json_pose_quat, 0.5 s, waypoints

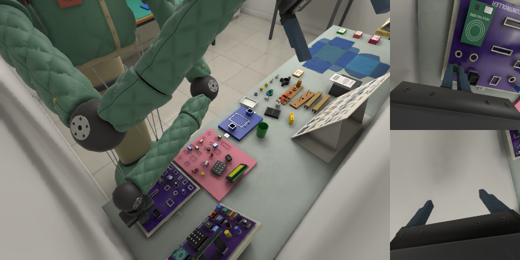R 863 149 1492, 78 -27 -57, -58 4 -81, 110. L 616 -208 822, 0 0 -100, -9 100 0, 11. Camera 982 -190 1649, -53 37 -76, 62 78 -6
{"right": {"position": [0.863, 0.149, 1.492], "rotation": [0.240, -0.566, 0.682, -0.396], "gripper": 0.110}, "left": {"position": [0.616, -0.208, 0.822], "rotation": [0.001, 0.046, -0.999, 0.000], "gripper": 0.011}}

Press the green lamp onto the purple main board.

{"right": {"position": [0.863, 0.149, 1.493]}, "left": {"position": [0.616, -0.208, 0.821], "gripper": 0.026}}
